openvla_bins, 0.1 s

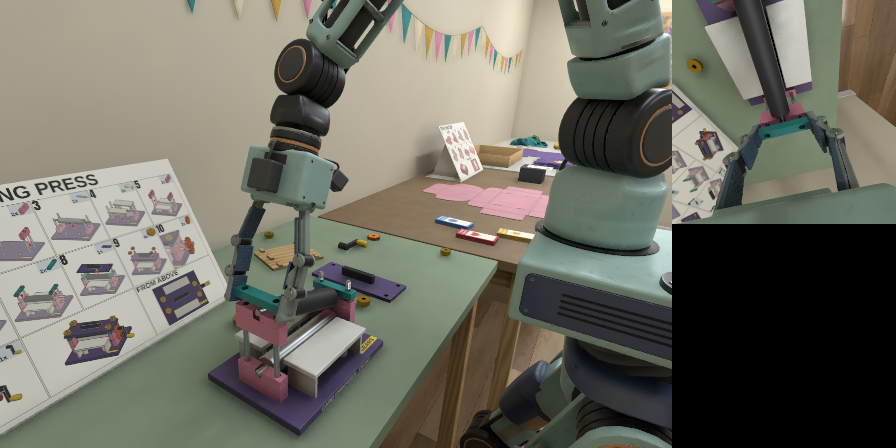R -94 90 487, -22 97 2, 83 20 -52, 75. Base. Camera 1203, 3 -94 -33

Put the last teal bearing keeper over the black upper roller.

128 134 130 128 128 128 121 128 128 128
